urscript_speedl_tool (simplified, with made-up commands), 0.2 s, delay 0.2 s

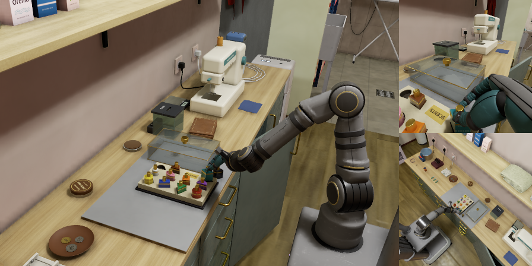R 76 755 1134, -67 73 15, 21 -2 98, 2, tips 13 29 105, 13 50 105, 5 37 55. Base. Camera 845, 3 48 88, 100 -6 0

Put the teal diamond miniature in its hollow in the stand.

speedl(in_tool([-0.018, -0.003, 0.019, 0.00, 0.00, 0.00]), a=5)
rq_move(255)
set_thumb([0.000, 0.000, 0.000])
set_index([0.000, 0.000, 0.000])
set_middle([0.000, 0.000, 0.000])
set_base([0.000, 0.000, 0.00])
